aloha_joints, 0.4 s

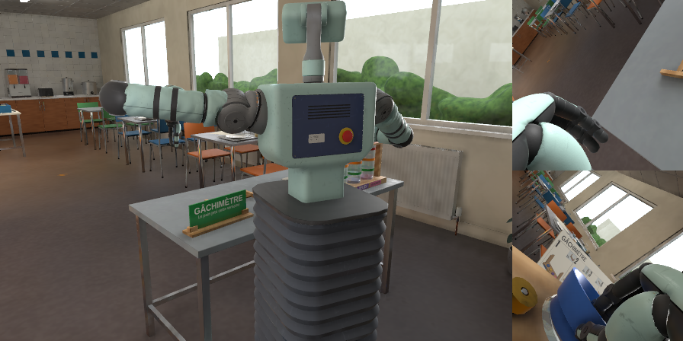R joints 27 59 -25 98 26 -64 74, 583 -419 290, 43 -23 -87, 85 -20 48, 0, tips 15 33 103, 18 46 105, 6 44 104. L joints 29 97 -24 130 88 -72 73, 410 338 371, 0 0 -100, -100 1 0, 31, tips 13 -17 104, 17 -61 105, 4 -60 105. Torso joints 341. Base. Camera -969 574 621, 90 -36 -25, -38 -93 -1
[0.509, 1.686, -0.420, 2.264, 1.541, -1.260, 1.276, 0.38, 0.013, -0.017, 0.104, 0.017, -0.061, 0.105, 0.004, -0.060, 0.105, 0.467, 1.033, -0.430, 1.718, 0.446, -1.110, 1.298, 0.00, 0.015, 0.033, 0.103, 0.018, 0.046, 0.105, 0.006, 0.044, 0.104, 0.341, 0.000, 0.000, 0.000]

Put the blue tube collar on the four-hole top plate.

[0.509, 1.687, -0.420, 2.264, 1.540, -1.260, 1.277, 0.38, 0.013, -0.018, 0.104, 0.017, -0.061, 0.105, 0.004, -0.060, 0.105, 0.427, 1.002, -0.422, 1.710, 0.318, -1.051, 1.333, 0.00, 0.018, 0.060, 0.088, 0.016, 0.024, 0.093, 0.004, 0.032, 0.097, 0.341, 0.000, 0.000, 0.000]
